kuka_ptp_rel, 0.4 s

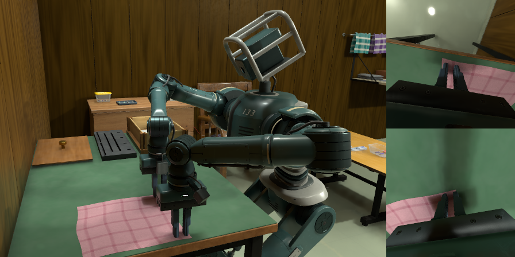R joints 110 -3 -110 81 -66 74 -12, 430 82 13, 1 0 -100, -100 2 -1, 14. L joints 118 61 -120 109 -79 81 -48, 432 298 13, 1 -1 -100, 100 -2 1, 14. Torso joints 218. Base. Camera 648 946 458, -34 -90 -26, -94 35 2

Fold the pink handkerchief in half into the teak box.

R: PTP_REL {A1 0.98, A2 0.51, A3 0.36, A4 4.23, A5 -0.24, A6 -1.02, A7 3.42}
R: GRIP(14.0)
L: PTP_REL {A1 0.93, A2 2.46, A3 0.08, A4 3.98, A5 -0.65, A6 1.18, A7 1.86}
L: GRIP(14.3)
